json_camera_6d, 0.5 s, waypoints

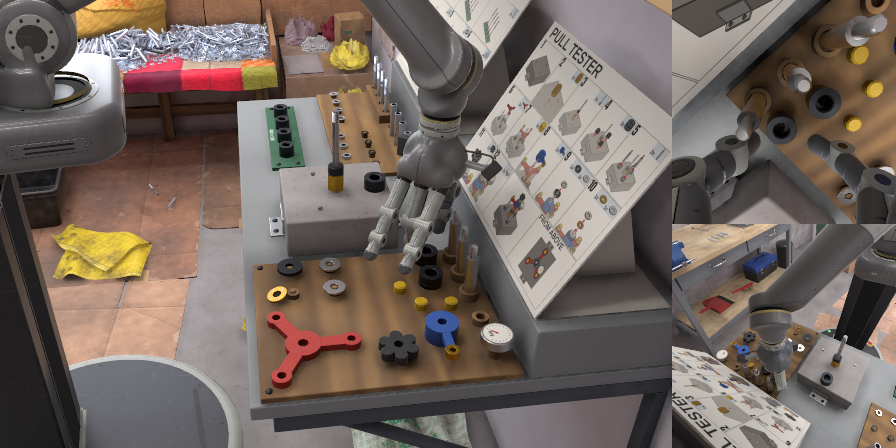R 148 12 1177, -3 85 52, -57 41 -71, 47, tips 0 -36 176, 30 125 157, 0 34 178, -30 124 158. Camera 716, 0 -84 -55
{"arm": {"position": [0.148, 0.012, 1.177], "rotation": [0.818, 0.319, -0.479, -0.575, 0.415, -0.705], "gripper": 0.047, "thumb": [0.000, -0.036, 0.176], "index": [0.030, 0.125, 0.157], "middle": [0.000, 0.034, 0.178], "ring": [-0.030, 0.124, 0.158]}}

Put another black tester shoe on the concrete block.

{"arm": {"position": [0.147, 0.030, 1.189], "rotation": [0.818, 0.316, -0.480, -0.574, 0.416, -0.705], "gripper": 0.048, "thumb": [0.000, -0.037, 0.176], "index": [0.030, 0.125, 0.157], "middle": [0.000, 0.034, 0.178], "ring": [-0.030, 0.126, 0.156]}}
